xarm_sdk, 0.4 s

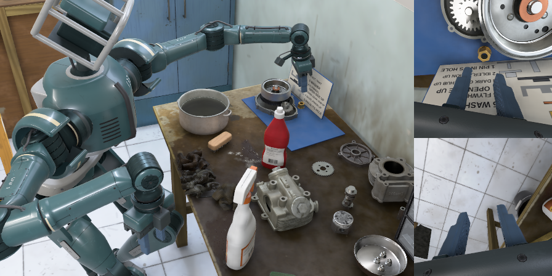R 388 -315 178, 1 0 -100, 25 97 0, 40. L 520 596 100, 15 8 -98, -48 88 0, 31. Base. Camera 762 -902 1001, -30 73 -61, 92 38 0
right.set_servo_cartesian([388.3, -315.2, 177.8, 179.9, 0.6, 165.3])
right.set_gripper_position(307)
left.set_servo_cartesian([519.8, 595.6, 100.4, -179.7, 10.0, -151.3])
left.set_gripper_position(243)
base.move(0.0, 0.0, 0.0)

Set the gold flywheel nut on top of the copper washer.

left.set_servo_cartesian([520.5, 595.9, 66.3, -179.7, 10.0, -150.3])
base.move(-0.1, 0.1, 0.0)
